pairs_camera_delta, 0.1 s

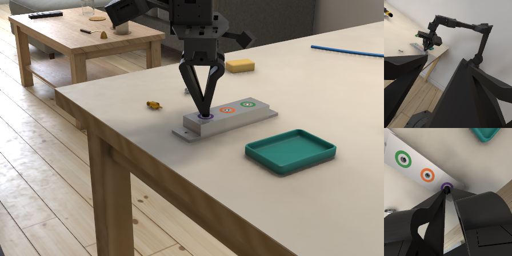R 12 -31 659, -1 92 39, -5 39 -92, 9. L -328 -265 722, 76 37 -53, -58 4 -81, 66. Camera 275, 0 -92 -40

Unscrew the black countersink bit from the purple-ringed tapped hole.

R: position x=+0 y=+1 z=-2 rotation rx=+0.2 ry=-22.3 rz=-9.6 grip=-9 | L: position x=+0 y=+0 z=+0 rotation rx=+0.0 ry=+0.1 rz=-0.1
